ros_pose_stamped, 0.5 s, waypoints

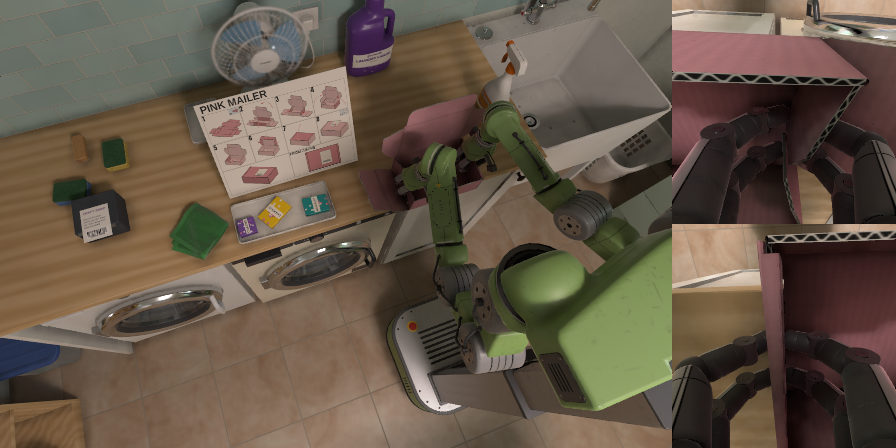R 518 -73 929, 7 0 -100, 2 100 1, 4, tips 19 -14 142, 18 6 140, -18 6 142, -18 -13 141. L 512 129 920, 25 3 -97, -1 100 3, 0, tips 18 14 144, 18 -2 144, -18 -5 145, -18 11 145. Base. Camera 64 549 2021, 34 -14 -93, -34 -94 2
right_pose: {position: {x: 0.5181, y: -0.0728, z: 0.9290}, orientation: {x: 0.008, y: 0.999, z: 0.003, w: 0.037}}
right_gripper: {position: 0.0037}
right_thumb: {thumb_x: 0.0188, thumb_y: -0.0137, thumb_z: 0.1417}
right_index: {index_x: 0.0184, index_y: 0.0060, index_z: 0.1400}
right_middle: {middle_x: -0.0184, middle_y: 0.0062, middle_z: 0.1417}
right_ring: {ring_x: -0.0184, ring_y: -0.0131, ring_z: 0.1413}
left_pose: {position: {x: 0.5120, y: 0.1292, z: 0.9204}, orientation: {x: -0.004, y: 0.992, z: 0.017, w: 0.128}}
left_gripper: {position: 0.0000}
left_thumb: {thumb_x: 0.0181, thumb_y: 0.0140, thumb_z: 0.1444}
left_index: {index_x: 0.0184, index_y: -0.0020, index_z: 0.1438}
left_middle: {middle_x: -0.0184, middle_y: -0.0050, middle_z: 0.1449}
left_ring: {ring_x: -0.0184, ring_y: 0.0107, ring_z: 0.1451}
base: {forward: 0.0000, left: 0.0000, turn_left: 0.000}

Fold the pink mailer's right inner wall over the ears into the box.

right_pose: {position: {x: 0.5179, y: -0.0742, z: 0.9266}, orientation: {x: 0.008, y: 0.999, z: 0.003, w: 0.035}}
right_gripper: {position: 0.0000}
right_thumb: {thumb_x: 0.0188, thumb_y: -0.0053, thumb_z: 0.1377}
right_index: {index_x: 0.0184, index_y: -0.0137, index_z: 0.1262}
right_middle: {middle_x: -0.0184, middle_y: -0.0155, middle_z: 0.1288}
right_ring: {ring_x: -0.0184, ring_y: 0.0020, ring_z: 0.1362}
left_pose: {position: {x: 0.5120, y: 0.1322, z: 0.9193}, orientation: {x: -0.005, y: 0.992, z: 0.016, w: 0.127}}
left_gripper: {position: 0.0228}
left_thumb: {thumb_x: 0.0180, thumb_y: 0.0271, thumb_z: 0.1450}
left_index: {index_x: 0.0184, index_y: -0.0192, index_z: 0.1446}
left_middle: {middle_x: -0.0184, middle_y: -0.0190, middle_z: 0.1453}
left_ring: {ring_x: -0.0184, ring_y: 0.0232, ring_z: 0.1458}
base: {forward: -0.0001, left: 0.0001, turn_left: 0.001}
